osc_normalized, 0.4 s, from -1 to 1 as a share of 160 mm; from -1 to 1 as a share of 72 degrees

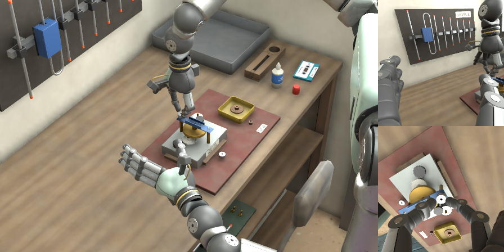R 567 -209 125, 0 0 -100, 69 -72 0, 15, tips 0 -17 145, 23 102 129, 0 15 146, -23 101 130. L 577 72 224, 66 -74 15, -70 -67 -24, 126, tips 0 76 145, 23 -74 147, 0 -74 147, -23 -74 147. Base. Camera 278 1133 1249, 15 -74 -65, -98 -18 -1

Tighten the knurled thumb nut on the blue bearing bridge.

[0.004, 0.003, -0.012, -0.002, -0.001, 0.004, 0.82, 0.000, 0.019, 0.000, 0.000, 0.000, 0.000, 0.000, -0.019, 0.000, 0.000, 0.000, 0.000, 0.000, 0.000, 0.000, 0.000, 0.000, 0.000, -1.00, 0.000, 0.000, 0.000, 0.000, 0.000, 0.000, 0.000, 0.000, 0.000, 0.000, 0.000, 0.000, 0.000, 0.000, 0.000]
